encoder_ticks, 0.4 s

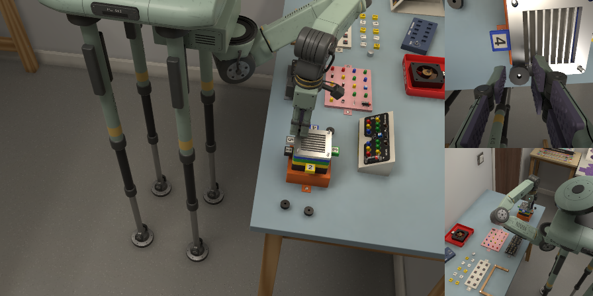R joints -26 116 58 121 51 100 -106, 449 -232 133, 0 0 -100, -1 -100 0, 31. Torso joints 549. Base. Camera 443 -1081 1025, -15 63 -77, 98 22 0
1749,3372,2708,3429,2624,3187,848,31,549,0,0,2048

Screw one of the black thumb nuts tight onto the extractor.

1777,3332,2695,3429,2645,3223,600,18,550,0,0,2048
